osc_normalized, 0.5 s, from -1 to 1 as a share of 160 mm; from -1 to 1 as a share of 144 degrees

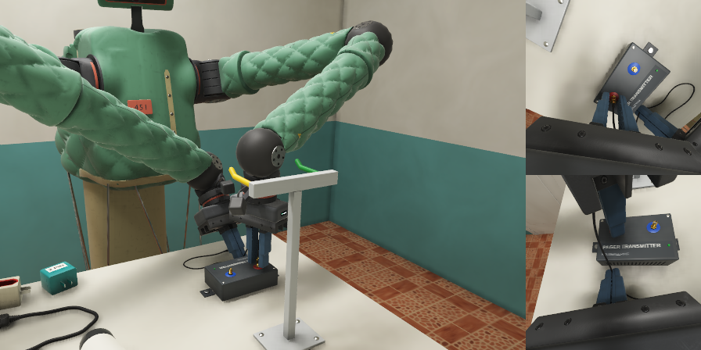R 641 -39 820, 62 6 -78, 9 -100 0, 0. L 717 -52 854, 0 0 -100, -97 -23 0, 16. Camera 1289 -500 1220, -75 60 -27, 62 79 2

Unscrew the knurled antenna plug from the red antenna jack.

[0.000, -0.001, 0.000, 0.000, 0.000, 0.000, 1.00, -0.002, -0.001, 0.004, 0.001, 0.000, -0.155, 0.90]
